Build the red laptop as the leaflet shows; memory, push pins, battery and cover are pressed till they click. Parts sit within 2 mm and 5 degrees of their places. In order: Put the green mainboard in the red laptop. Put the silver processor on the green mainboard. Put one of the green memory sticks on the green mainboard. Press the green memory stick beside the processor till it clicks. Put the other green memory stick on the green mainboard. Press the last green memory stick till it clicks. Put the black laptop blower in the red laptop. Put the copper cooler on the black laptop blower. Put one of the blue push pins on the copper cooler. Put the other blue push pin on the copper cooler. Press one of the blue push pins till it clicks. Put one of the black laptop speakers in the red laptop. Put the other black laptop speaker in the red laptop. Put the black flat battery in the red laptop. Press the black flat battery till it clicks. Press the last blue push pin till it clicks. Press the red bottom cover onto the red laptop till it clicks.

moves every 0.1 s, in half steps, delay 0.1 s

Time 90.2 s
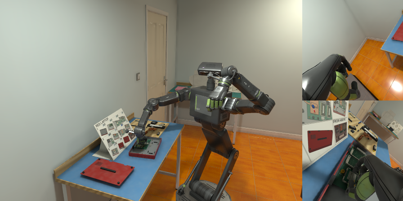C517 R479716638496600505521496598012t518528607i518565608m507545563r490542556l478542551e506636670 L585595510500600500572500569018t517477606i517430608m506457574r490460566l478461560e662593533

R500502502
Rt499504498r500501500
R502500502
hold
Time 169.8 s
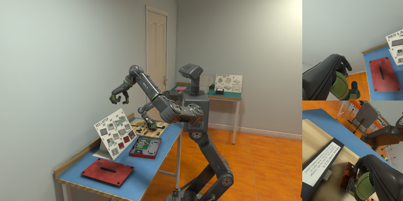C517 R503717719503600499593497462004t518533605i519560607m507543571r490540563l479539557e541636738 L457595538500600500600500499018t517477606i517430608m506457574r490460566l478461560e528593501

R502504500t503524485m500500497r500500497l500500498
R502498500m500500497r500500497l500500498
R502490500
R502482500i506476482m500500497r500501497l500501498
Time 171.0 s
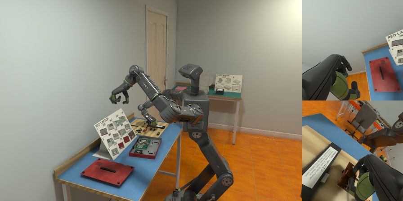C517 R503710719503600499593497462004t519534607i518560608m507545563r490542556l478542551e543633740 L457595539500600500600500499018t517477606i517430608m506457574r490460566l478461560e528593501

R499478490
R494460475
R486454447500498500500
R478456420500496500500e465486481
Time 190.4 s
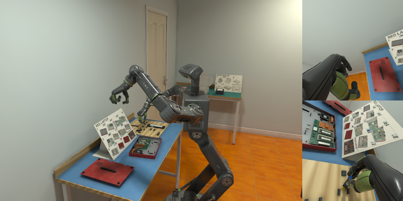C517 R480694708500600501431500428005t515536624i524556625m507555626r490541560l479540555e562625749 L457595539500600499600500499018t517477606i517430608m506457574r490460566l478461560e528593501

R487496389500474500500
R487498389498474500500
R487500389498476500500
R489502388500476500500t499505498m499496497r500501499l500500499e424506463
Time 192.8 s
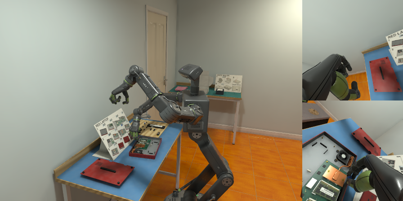C517 R471700640500600500478500403004t515536625i524556625m506554626r490543558l478541553e521635721 L457595538500600500600500499018t517477606i517430608m506457574r490460566l478461560e528593501

R509524503
R507526503
R502524502
R500518500
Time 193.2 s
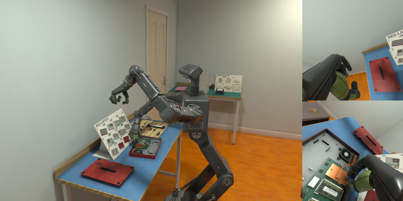C517 R472706640500600500478500403004t515536625i524556625m506554626r490543558l478541553e521637721 L457595538500600500600500499018t517477606i517430608m506457574r490460566l478461560e528593501

hold
R502502500
hold
hold
R500500500
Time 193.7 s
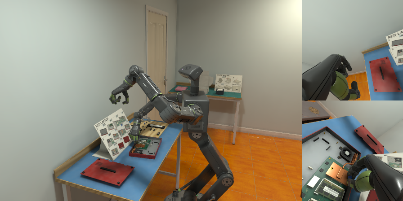C517 R472708640500600500478500403004t515536625i524556625m506554626r490543558l478541553e521639720 L457595538500600500600500499018t517477606i517430608m506457574r490460566l478461560e528593501

R500502500
R500502500
hold
R500500500
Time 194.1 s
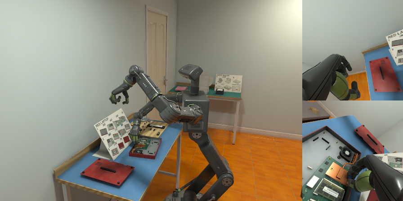C517 R472708640500600500478500403004t515536625i524556625m506554626r490543558l478541553e521639720 L457595538500600500600500499018t517477606i517430608m506457574r490460566l478461560e528593501

R500502500
hold
R500500502
R502500502
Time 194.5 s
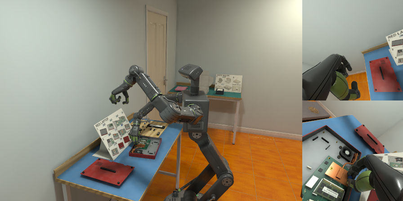C517 R471709639500600500478500403004t515536625i524556625m506554626r490543558l478541553e521640719 L457595538500600500600500499018t517477606i517430608m506457574r490460566l478461560e528593501

R502502502
R502502502
R502502502
hold
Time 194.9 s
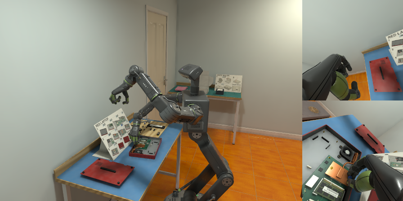C517 R471710639500600500478500403004t515536625i524556625m506554626r490543558l478541553e521640719 L457595538500600500600500499018t517477606i517430608m506457574r490460566l478461560e528593501

hold
hold
Rt499503499i500499500m500497499
Rt501500500i500499500m500499500
Rt500498500i500502500m500502500
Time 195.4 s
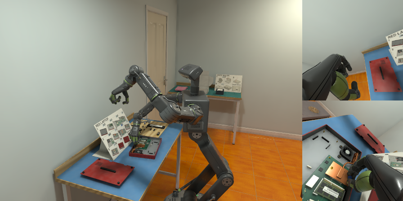C517 R471710639500600500478500403005t515535625i524556625m507554626r490543558l478541553e521640719 L457595538500600500600500499018t517477606i517430608m506457574r490460566l478461560e528593501

Rt500496500i500505500m500504500
Rt499496500i500505500m500505500
Rm500505500
Rt500499500m500504500r500500502l500500502
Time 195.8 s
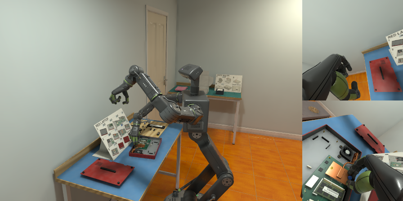C517 R471710640500600500478500403014t515531625i524560625m507559626r490543558l478541553e521640719 L457595538500600500600500499018t517477606i517430608m506457574r490460566l478461560e528593501

Rt500501500r500498506l501498505
R502494500
R502490500r500500503l500500503
R502484502r500500502l500500502
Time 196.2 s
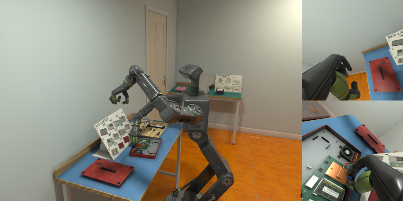C517 R471709639500600500478500403015t515532625i524561625m507562626r490541563l479539557e521640719 L457595538500600500600500499018t517477606i517430608m506457574r490460566l478461560e528593501

R502480502i499501500r500500502
R502482502
Rl501500501
Rr500499501
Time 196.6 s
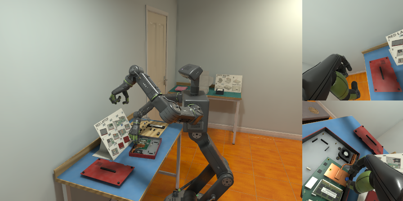C517 R471706639500600500478500403015t515532625i523562625m507562626r490540566l479540559e521638720 L457595538500600500600500499018t517477606i517430608m506457574r490460566l478461560e528593501

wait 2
R509500507
R514504514e508494511
R517506518
R514504514
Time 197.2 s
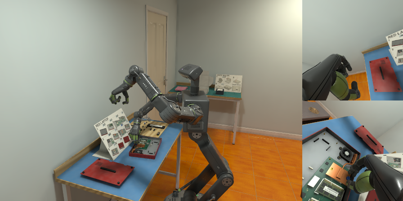C517 R473707641500600500478500403015t515532625i523562625m507562626r490540566l479540559e522637722 L457595538500600500600500499018t517477606i517430608m506457574r490460566l478461560e528593501

R511508508
R505508503
R502508502
R502508500
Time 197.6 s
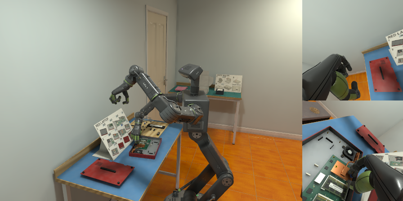C517 R474709643500600500478500403015t515532625i523562625m507562626r490540566l479540559e523638722 L457595538500600500600500499018t517477606i517430608m506457574r490460566l478461560e528593501

hold
Rm500501500
R503502504
Rm500502501
hold
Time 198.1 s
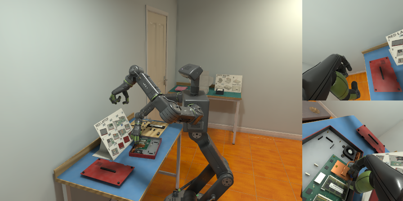C517 R474710642500600500478500402014t515532625i523562625m506560624r490540566l479540559e523639722 L457595538500600500600500499018t517477606i517430608m506457574r490460566l478461560e528593501

R503504504
R503506504
Rm500503502
hold
hold
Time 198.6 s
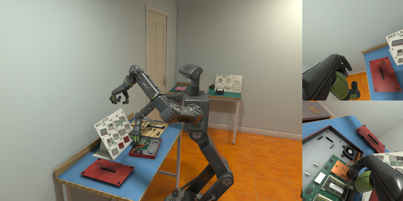C517 R474710642499600500478499402014t515532625i523562625m506560624r490540566l479540559e523639722 L457595538500600500600500499018t517477606i517430608m506457574r490460566l478461560e528593501

R503512506
R505518505m500504503
R505522507
R505526509
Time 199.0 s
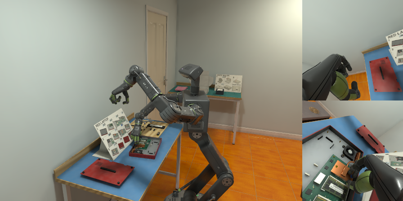C517 R474710642498600499478498403013t515532625i523562625m506559623r490540566l479540559e523639722 L457595538500600500600500499018t517477606i517430608m506457574r490460566l478461560e528593501

R508530511m500507505
R508532513
R508532515m500509506
Rm500511507
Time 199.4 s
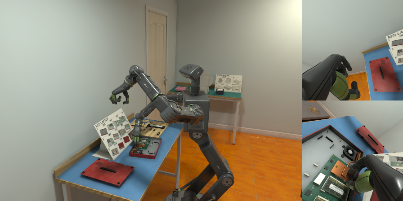C517 R474711642498600498478498402013t515532625i523561625m506557622r490540566l479540559e523640722 L457595538500600500600500499018t517477606i517430608m506457574r490460566l478461560e527593501

Ri501500500m500512507
Rm500513508
hold
Ri500499500m501514509
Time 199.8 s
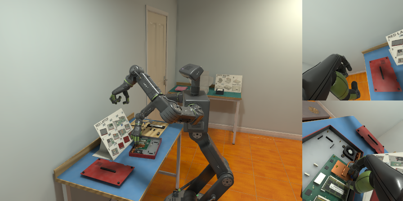C517 R474711642497600498478497403013t515532625i524562625m506558622r490540566l479540559e523640722 L457595538500600500600500499018t517477606i517430608m506457574r490460566l478461560e527593501

Rm501515509
R508530513m501516509
R506520511
R503508508
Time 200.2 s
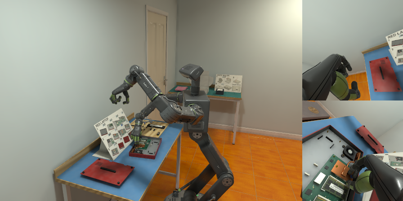C517 R474710642498600498478498403013t515532625i524561625m506559624r490540566l479540559e523640722 L457595538500600500600500499018t517477606i517430608m506457574r490460566l478461560e527593501

R503494506m500516508
R502482502
R502470500
R504462497m500503500
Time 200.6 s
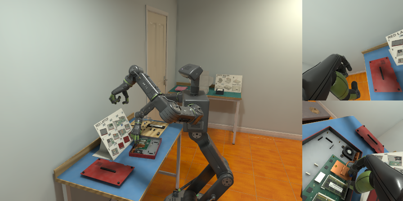C517 R474707643500600500478500403020t515532625i524561625m506572631r490540566l479540559e523638723 L456595539500600500600500499018t517477606i517430608m506457574r490460566l478461560e527593501

R504472499m500491495
R502488502m500488494
hold
hold
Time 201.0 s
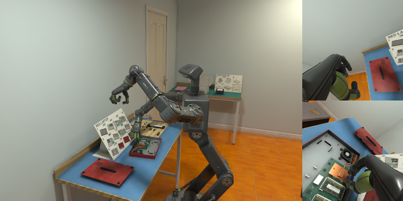C517 R474703642500600500478500403016t515532625i524561625m506564626r490540566l479540559e523635723 L457595538500600500600500499018t517477606i517430608m506457574r490460566l478461560e528593501

R503486520500502500500t500497499i500503500m500501499
R506474542500506500500
R508470566500508500500i500503500m500502500
R509472584500510500500t500499500
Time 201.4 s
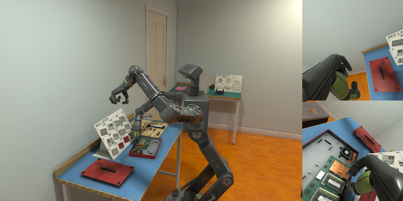C517 R475699650500600500474500403019t515530624i524564625m506564625r490540566l479540559e528633729 L457595538500600500600500499018t517477606i517430608m506457574r490460566l478461560e528593501

R508474596500512500500
R511478599500512500500
R511484601500512500500
R511488601500512500500
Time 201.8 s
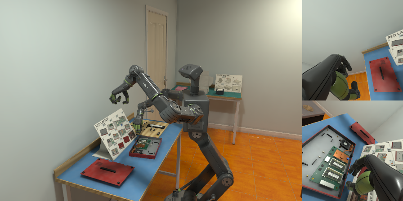C517 R476695668499600500467500406020t515529624i524564625m506564625r490540566l479540559e537631737 L457595538500600500600500499018t517477606i517430608m506457574r490460566l478461560e528593501

R509490602500514500500
R510492604500514498500
R510494604500512498500
R509496602500512500500
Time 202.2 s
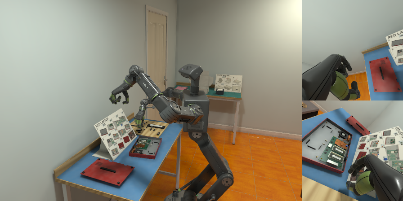C517 R478693693500600499457500410020t515529624i524564625m506564625r490540566l479540559e553628746 L457595539500600500600500499018t517477606i517430608m506457574r490460566l478461560e528593501

R509496602502512500500
R512498603502512500500e536484513
R511500601500514500500e530488510
R509502602500514500500
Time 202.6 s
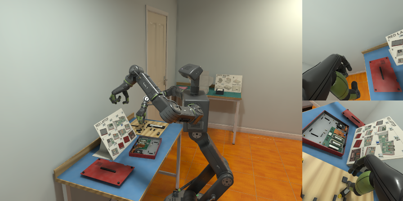C517 R480693715500600500448499414020t515529624i524564625m506564625r490540566l479540559e562626749 L457595539500600500600500499018t517477606i517430608m506457574r490460566l478461560e528593501

R511504601502512500500
R509504602502512500500
R511508601500512500500
R511512598500512500500
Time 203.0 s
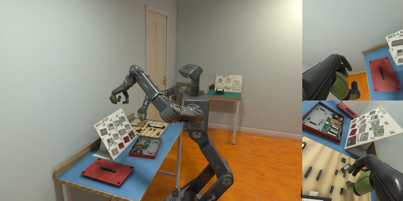C517 R482694735500600500442500419020t515529624i524564625m506564625r490540566l479540559e565626749 L457595539500600500600500499018t517477606i517430608m506457574r490460566l478461560e528593501

R510516592502512500500
R506518580502512500500
R508518564502508500500
R507514544500506500500
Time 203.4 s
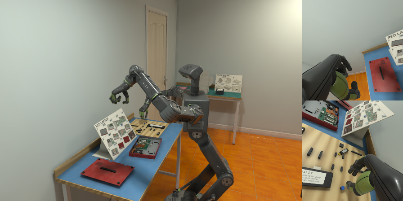C517 R483699755500600500434500424020t515529624i524564625m506564625r490540566l479540559e563629748 L457595539500600500600500499018t517477606i517430608m506457574r490460566l478461560e528593501

R503508522
hold
hold
hold
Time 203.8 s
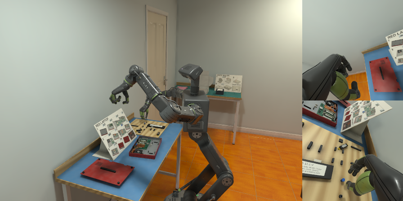C517 R484700758500600500433500425020t515529624i524564625m506564625r490540566l479540559e561630748 L457595539500600499600500499018t517477606i517430608m506457574r490460566l478461560e528593501

hold
hold
R502496498
R501496496
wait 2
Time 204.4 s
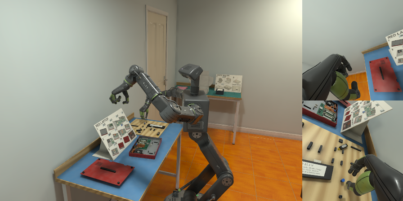C517 R484700758500600500433500425020t515529624i524564625m506564625r490540566l479540559e562629748 L457595539500600500600500499018t517477606i517430608m506457574r490460566l478461560e528593501

hold
R500520500
R500542500
R502546498
R502538500
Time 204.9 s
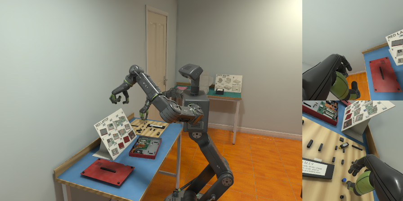C517 R483706758500600500433500425020t515529624i524564625m506564625r490540566l479540559e559633747 L457595539500600500600500499018t517477606i517430608m506457574r490460566l478461560e528593501

R502530500
R502524500
R502514498
hold
